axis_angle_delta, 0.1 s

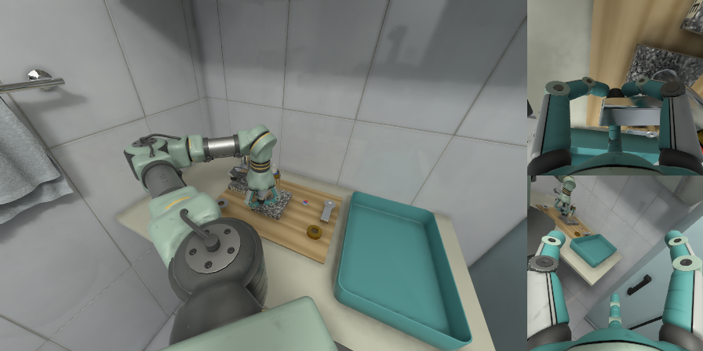R 301 -285 405, 34 94 -7, 94 -33 7, 142, tips 0 -82 147, 71 41 147, -71 41 147. L 188 569 100, 0 0 -100, 5 100 0, 21, tips 0 19 131, 16 -9 131, -17 -10 131. Base. Head 72 35. Camera 42 92 576, 25 77 -58, 95 -31 1

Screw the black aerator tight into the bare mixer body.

right position: 0.0 0.0 0.0; rotation: -0.81 -0.59 0.03 0.1
left position: 0.1 0.0 0.0; rotation: 0.00 0.00 1.00 28.5; gripper: 0.5; thumb: 0.0 -0.3 -0.1; index: -0.4 0.2 -0.2; middle: 0.4 0.3 -0.2
base: 0.0 0.0 0.0
